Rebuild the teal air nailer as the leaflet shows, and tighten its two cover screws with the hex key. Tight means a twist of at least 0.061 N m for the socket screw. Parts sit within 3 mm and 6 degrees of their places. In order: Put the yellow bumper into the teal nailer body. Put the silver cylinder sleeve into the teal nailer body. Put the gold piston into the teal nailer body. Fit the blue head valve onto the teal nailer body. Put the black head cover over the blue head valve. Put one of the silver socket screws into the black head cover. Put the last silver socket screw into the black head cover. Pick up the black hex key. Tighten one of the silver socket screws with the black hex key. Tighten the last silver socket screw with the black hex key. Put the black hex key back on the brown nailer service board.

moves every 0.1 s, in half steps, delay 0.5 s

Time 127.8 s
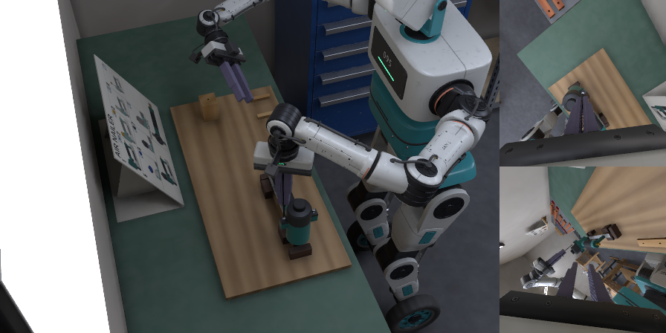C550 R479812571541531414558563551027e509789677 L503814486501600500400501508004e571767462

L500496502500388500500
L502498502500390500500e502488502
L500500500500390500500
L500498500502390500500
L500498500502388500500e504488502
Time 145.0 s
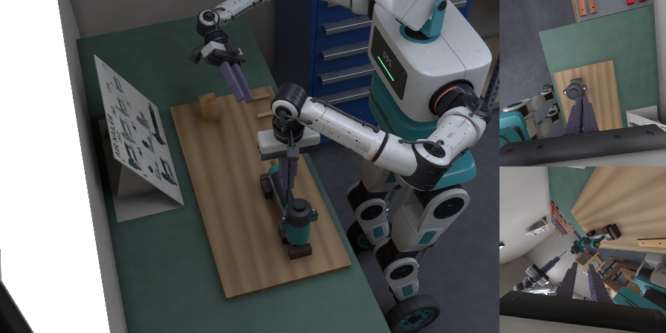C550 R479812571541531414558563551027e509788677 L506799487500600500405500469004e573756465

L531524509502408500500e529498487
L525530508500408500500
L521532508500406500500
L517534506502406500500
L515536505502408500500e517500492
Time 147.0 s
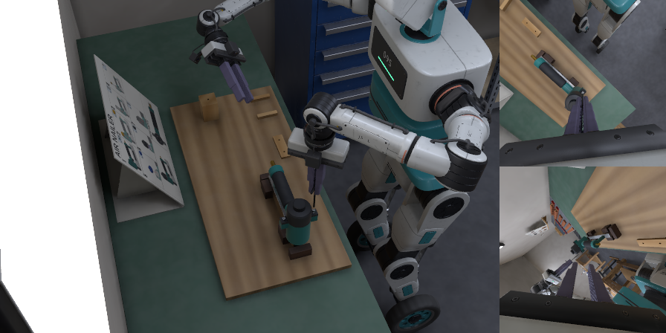C550 R479812571541531414558563551027e509789677 L522812492500600500593500464004e589752459

L502500500500602500500
L500500500500606500500
L500500498500606500500e498512496
L500502500500604500500
L500502500500604500500e498508498
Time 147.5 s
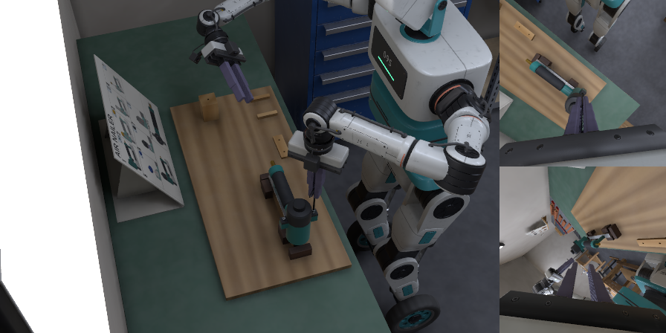C550 R479812571541531414558563551027e509789677 L522816492500600500586500448004e589754458

L500502500500606500500
L500502500500606500500
L500502500500604500500e498510496
L498502500502604500500
L498502500502606500500
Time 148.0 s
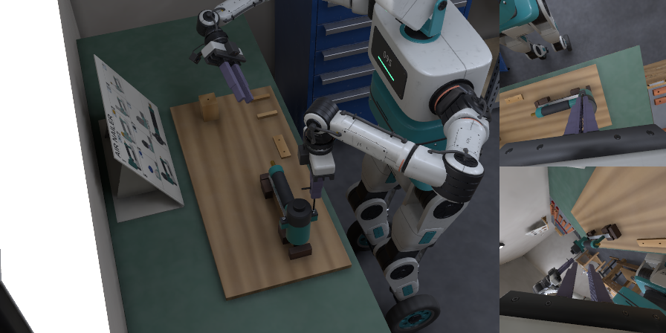C550 R479812571541531414558563551027e509789677 L522816492500600500505500400004e588758457

L500502500500606500500e498508498
L500502500500604500500
L498500500500604500500
L498500500502604500500e498508498
L500502500502606500500
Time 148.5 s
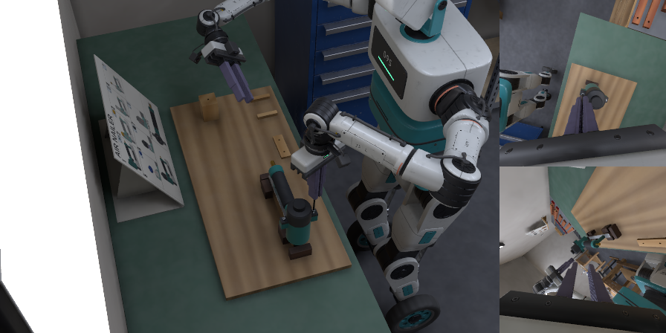C550 R479812571541531414558564551027e509788677 L522816492500600500419500441004e587760456

L500502502500606500500
L500502502500604500500e494508501
L500502500500604500500
L500502500502604500500
L500500500502596500500e500506498
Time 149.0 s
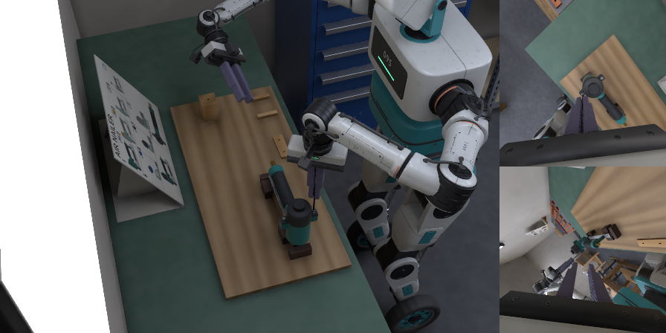C550 R479812571541531414558563551027e509788677 L522816491501600500406500535004e586763455

L500494500500546500500
L500488500500490500500
L500488500500460500500
L500492500500446500500
L500498500500422498500
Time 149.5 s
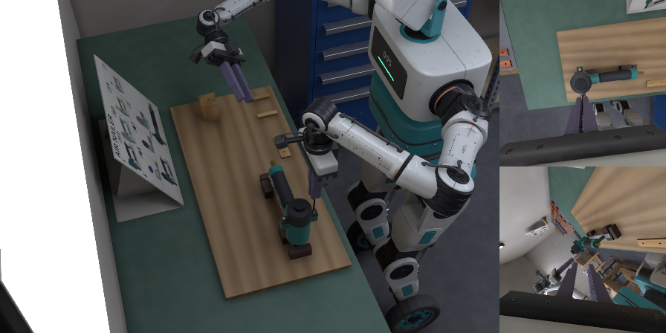C550 R479812571541531414558563551027e509789677 L522816492500600500478500598004e585766455

L500500500500400498500e502486504
L500500500500392500500
L502496500500390502500
L502498500500390500500e506488501
L500498500500390498500
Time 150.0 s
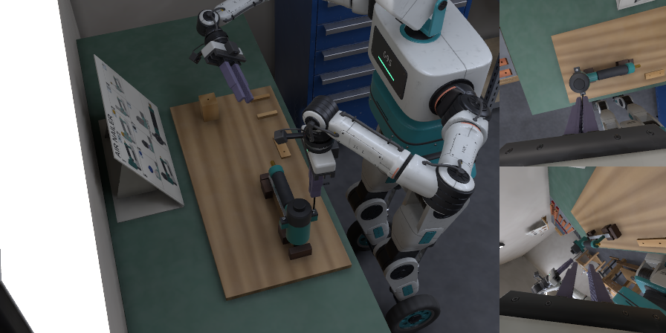C550 R479812571541531414558564551027e509788677 L522814492500600500474500597004e585765455

L500498500500388498500
L502498500500388500500e506488501
L502500500500390500500
L500498500500390500500
L500498502500388500500e504488504
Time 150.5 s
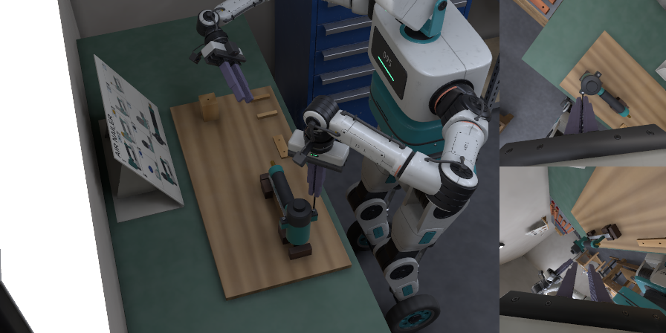C550 R479812571541531414558563551027e509789677 L522814492500600501405500531004e586762456

L500498502500388500500
L500498502500390500500e505484506
L500498500500390500500
L500498500500390500500
L500498500502388500500e505484506
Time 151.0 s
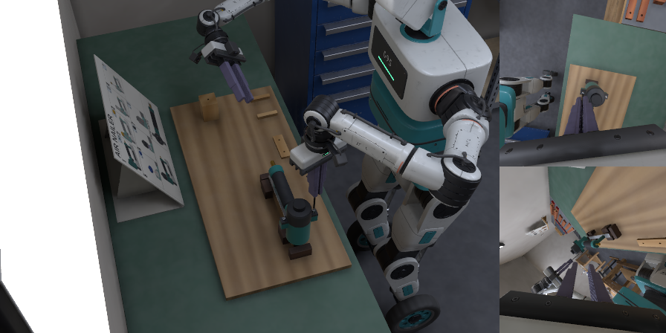C550 R479812571541531414558564551027e509788677 L522813492500600501426500433004e587760456

L500498500502388500500
L498498502500390500500
L500500502500390500500e503482508
L500498500500390500500
L500498500500390500500
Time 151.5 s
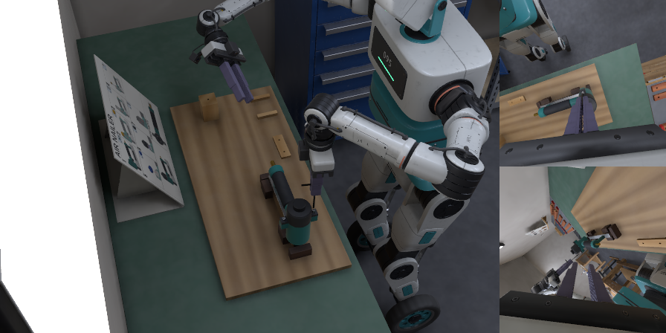C550 R479812571541531414558563551027e509789677 L522813492499600500521500402004e588756457

L500498500500388500500e503482508
L498498500500388500500
L498498500500396500500
L500500500500436500500e505486508
L500500500500478500500
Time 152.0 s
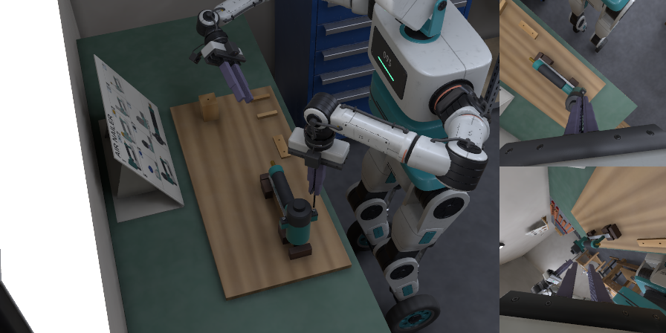C550 R479812571541531414558563551027e509789677 L522812492500600500595500469004e590751459

hold
hold
L500510498500496502500
L500520498500494502500
L502520498500496500500
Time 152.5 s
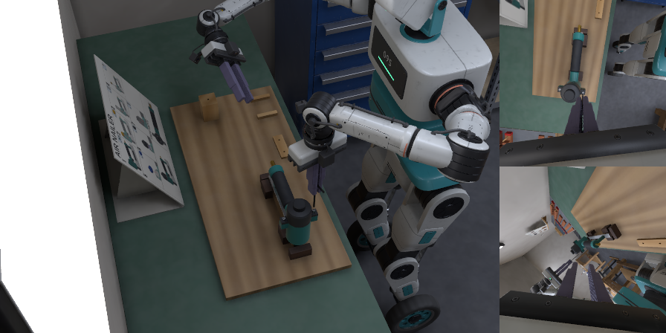C550 R479812571541531414558563551027e509789677 L522812492500600500583500556004e590747461

L500514500500506500500
L500506502500544500500
L500506502500586500500
L500506500502606500500e497520490
L500504500500610500500
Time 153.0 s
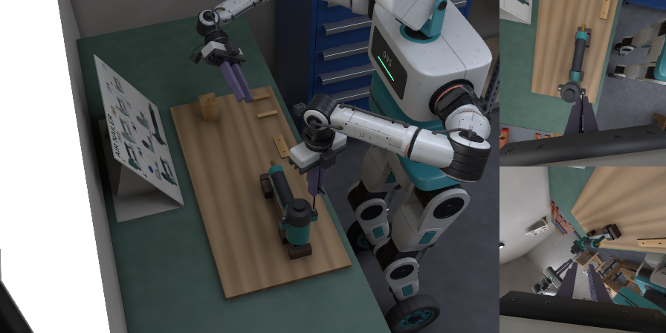C550 R479812571541531414558563551027e509789677 L522814492500600500581501559004e591747461

L500502500500610500500
L500502500500610500500e497514494
L500502500500612500500
L502502500500612500500
L500502498500610500500e498512496
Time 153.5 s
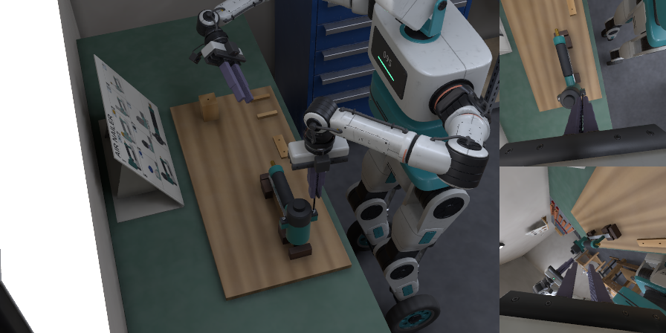C550 R479812571541531414558563551027e509789677 L522816492500600500599500510004e590751459

L500502498500610500500
L500502500500610500500
L500502500500608500500e496510496
L500502498500608500500
L500502498500610500500
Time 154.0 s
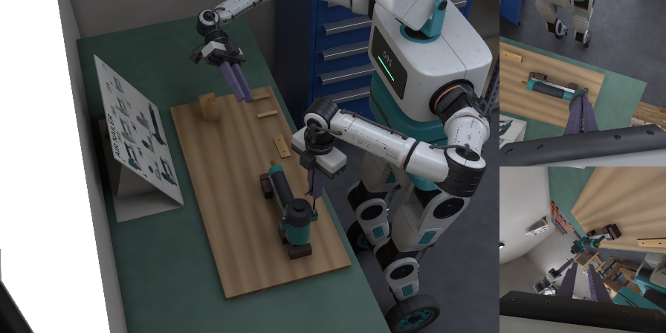C550 R479812571541531414558563551027e509789677 L522816492499600500559500419004e589755457

L500502498500610500500e496510498
L500502500500610500500
L500502500500610500500
L498502500500610500500e494508499
L498502498500608500500
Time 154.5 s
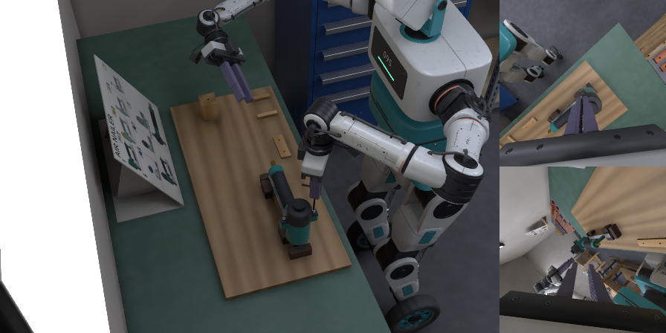C550 R479812571541531414558564551027e509788677 L522816492500600500461500408004e588758456

L500502500500608500500
L500502500500610500500e498508498
L500502500500610500500
L500502500500610500500
L500502500500610500500e500508498
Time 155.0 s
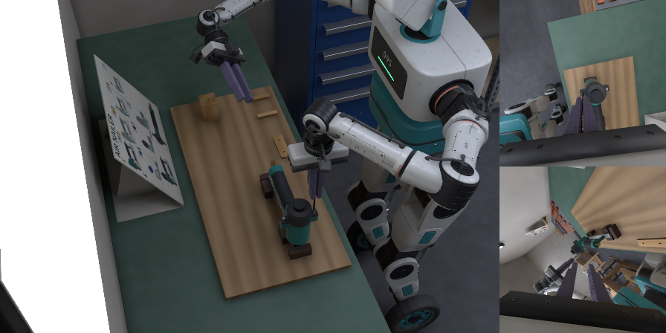C550 R479812571541531414558563551027e509788677 L522816491500600500401500487004e587761456

L500502500500610500500
L500500500500598500500
L500494500500548500500
L500490500500492500500
L500488500500460500500
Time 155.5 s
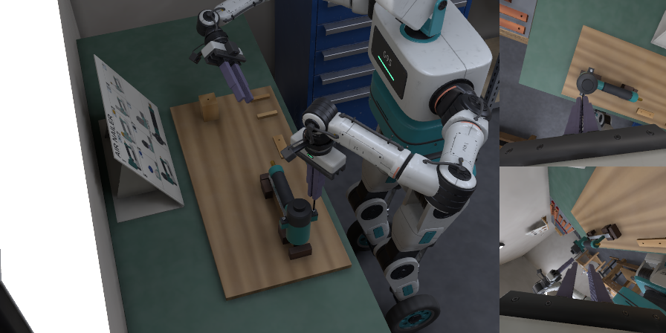C550 R479812571541531414558563551027e509788677 L522816492500600500438500578004e586764455

L500490500500444500500e502486504
L500498498500422500500e502486504
L500498498500402500500
L502498500500392500500
L502498500500390500500e504484504
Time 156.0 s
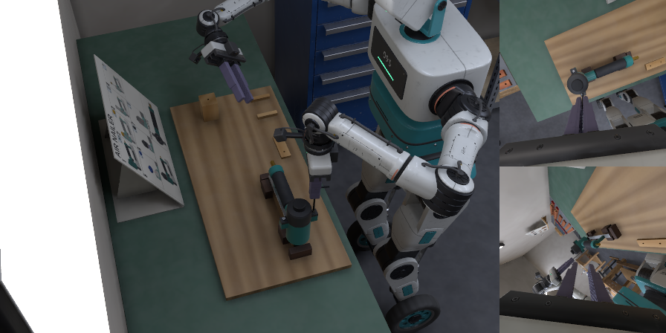C550 R479812571541531414558563551027e509789677 L522816492500600500491500600004e585766455

L502500500500390500500
L500498500500388500500
L502500500500388498500e502492502
L500498500500390498500
L500498502500390500500e504486504
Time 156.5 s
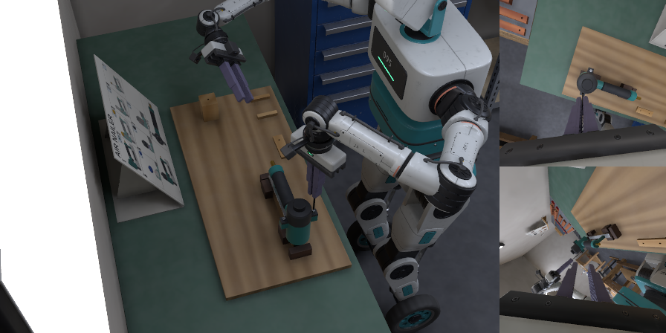C550 R479812571541531414558563551027e509789677 L522814491500600500423500564004e586763455

L500498502500390500500
L502498502500390500500e506486503
L502498500500388500500
L500498500500388500500
L500500502500390500500e505484506
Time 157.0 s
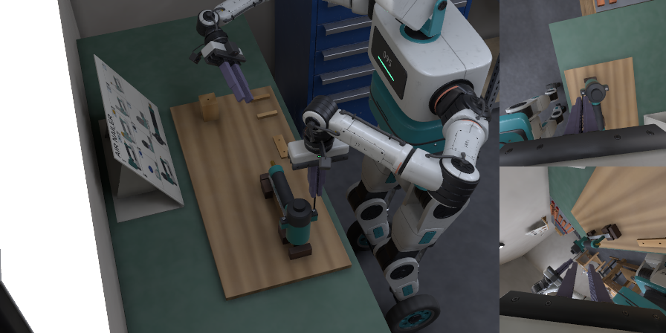C550 R479812571541531414558563551027e509788677 L522814491501600500406501466004e587760456

L498498502500390500500
L500498502500388500500
L500498500500388500500e507484505
L500498500500390500500
L498498500500390500500
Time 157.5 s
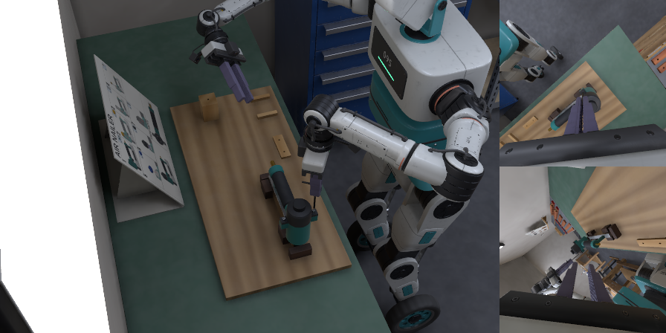C550 R479812571541531414558563551027e509789677 L522813492500600500483500402004e588757457

L498498500500388502500e505482508
L498498500500388502500
L500498502500390500500
L500498500500390500500e503480510
L498498498500396500500
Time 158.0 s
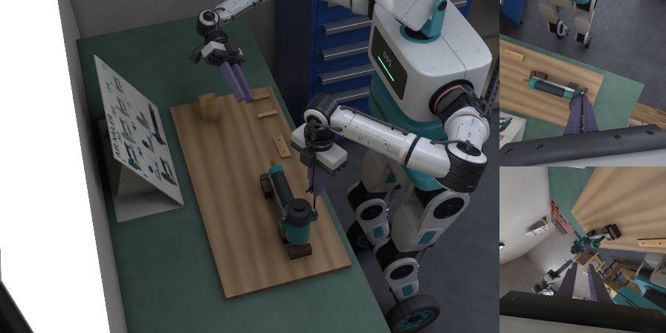C550 R479812571541531414558563551027e509789677 L522813492500600500576500436004e589752459

L500498500500436500500
L500500500500478500500
hold
hold
L500510500500494500500
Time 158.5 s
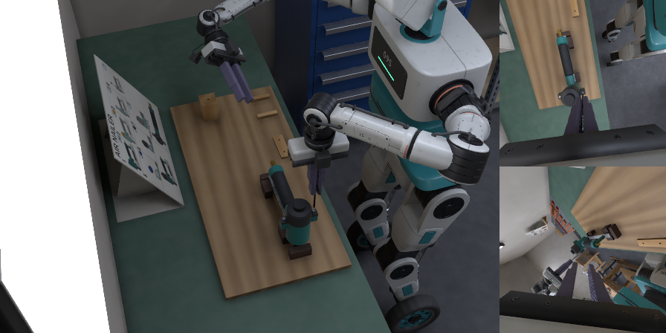C550 R479812571541531414558563551027e509788677 L522812492500600500594500534004e590747461

L500520500500490500500
L500520500
L500514500500504502500
L502508500500544500500e502506496
L500502500500586500500e499512494
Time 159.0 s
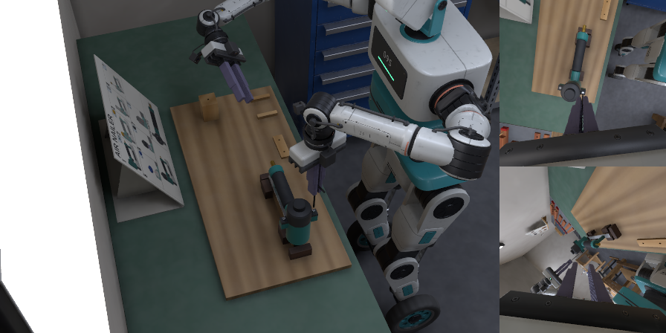C550 R479812571541531414558563551027e509788677 L522812492500600500580500559004e590746461

L500500500500606500500
L500502500500610500500e497518492
L502502500500610500500
L502502500500610500500
L500502500500610500500e495514494
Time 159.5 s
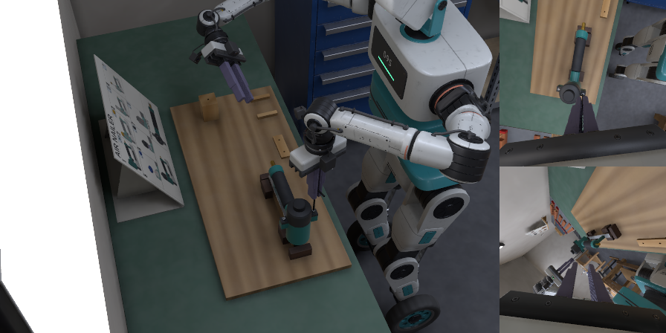C550 R479812571541531414558563551027e509788677 L522816492499600500586501552004e591748461

L500502500500610498500
L500502500500612498500
L500502498502612500500e497512494
L502502498502610500500
L500502500500610500500
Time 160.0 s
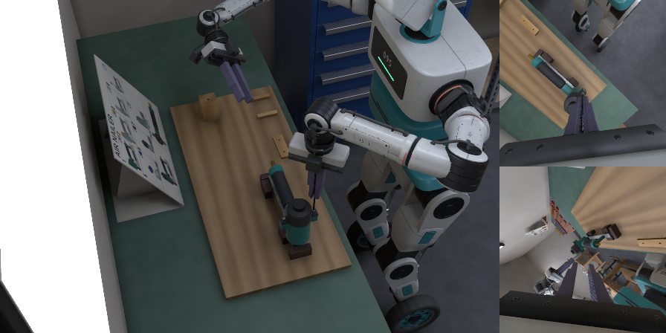C550 R479812571541531414558563551027e509789677 L522816492499600500589501454004e590753458

L500502500498610500500e494512499
L500502500500610500500
L500502498500612500500
L500502498500612500500e496508498
L500502498500610500500
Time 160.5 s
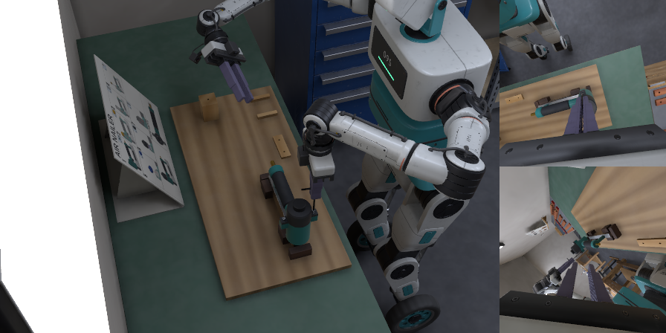C550 R479812571541531414558564551027e509788677 L522816492500600501505501400004e589756457

L500502500500610500500
L498502500500610500500e494510499
L498502500500610500500
L500502500500610500500e498508498
L500502500500610500500
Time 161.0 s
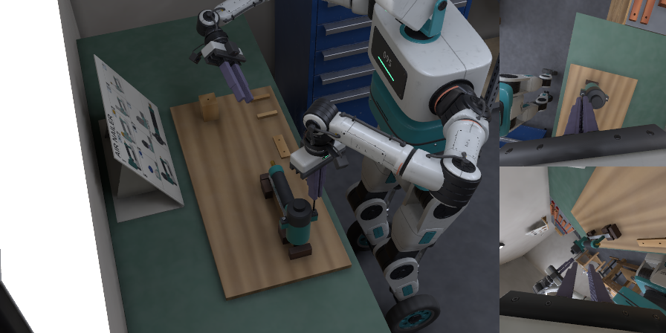C550 R479812571541531414558563551027e509789677 L522816492500600500416500446004e588760456

L498502500500612500500
L498502500500612500500e498508498
L500502500500610500500
L500500500500600500500
L500494500500548500500
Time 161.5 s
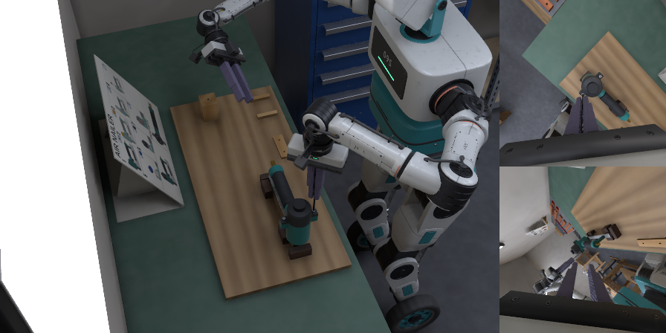C550 R479812571541531414558563551027e509789677 L522816492500600500411500545004e586762455

L500490500500492500500
L500488500500460500500e500486504
L500492500500444500500e502486504
L500498498500422500500e502486504
L500500498500402500500
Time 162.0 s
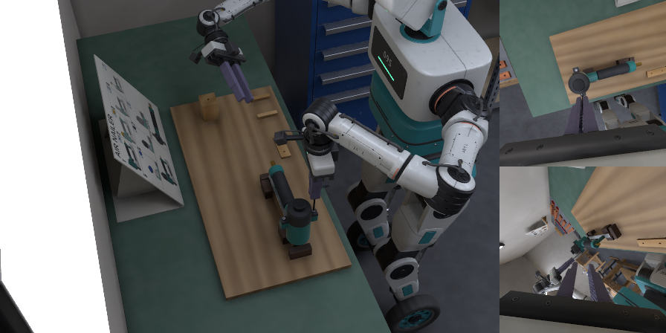C550 R479812571541531414558563551027e509789677 L522816492500600500492500600004e585765455

L500498500500392500500
L502498500500390500500
L502498500500390500500e504486504
L502498500500390500500
L502498502500388498500
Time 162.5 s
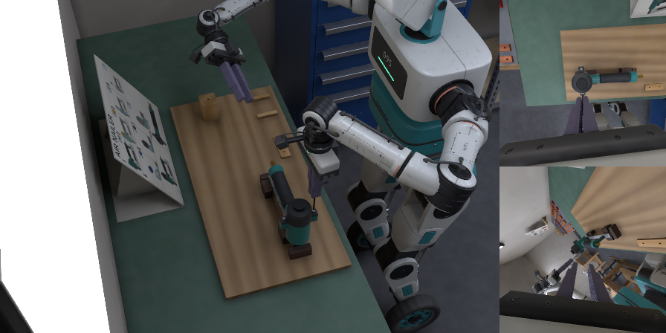C550 R479812571541531414558563551027e509789677 L522815491500600500455500589004e586763456

L500498502500388498500e502486504
L500498500500390500500
L500498500500390500500
L502500500500390500500e506486503
L500498502500388500500
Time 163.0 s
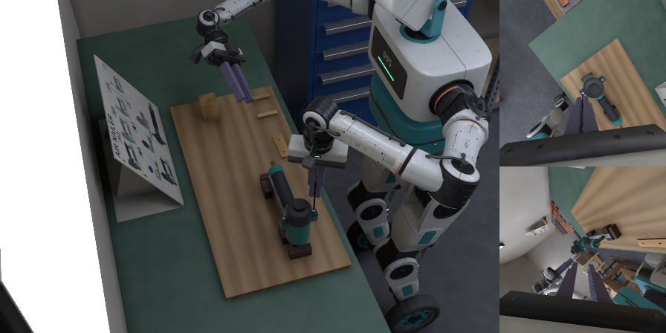C550 R479812571541531414558563551027e509789677 L522814491500600500400500507004e587760456

L500498502500388500500
L500498502500390500500e505486506
L500498500500390500500
L500498502500388500500e505482506
L500498502502388500500
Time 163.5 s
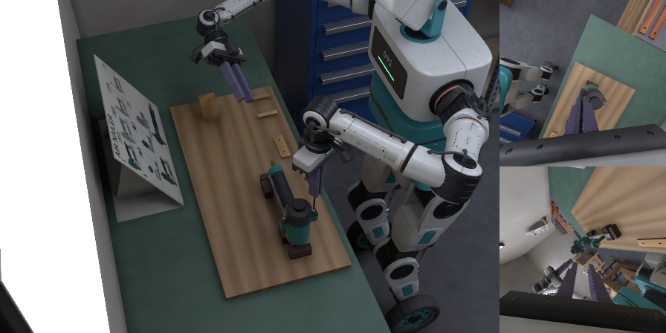C550 R479812571541531414558563551027e509788677 L522814491500600500444501417004e588757457

L498498500500390500500
L498500500500390500500e505484508
L498498500500390500500
L500498500500390500500e507480509
L500498500500388500500
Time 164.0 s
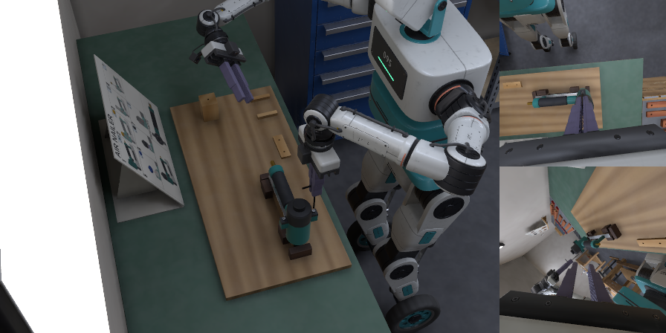C550 R479812571541531414558563551027e509788677 L522813492500600500544500410004e589753458

L500498500500388502500
L498498500500398502500e505482510
L500498500500436500500
L500498500500476500500
hold
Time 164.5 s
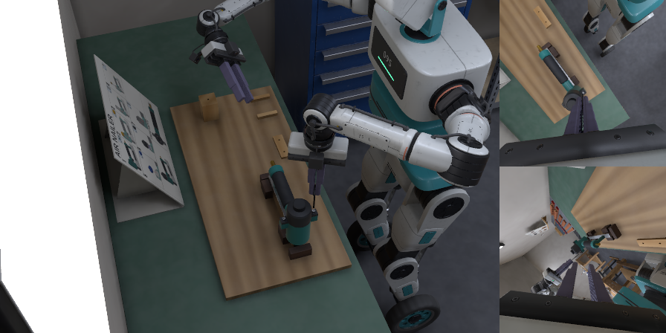C550 R479812571541531414558563551027e509789677 L522813492500600500600500493004e590749460

hold
L500510500500496500500
L500520500500492498500
L500520498500492498500
L498514498500504500500
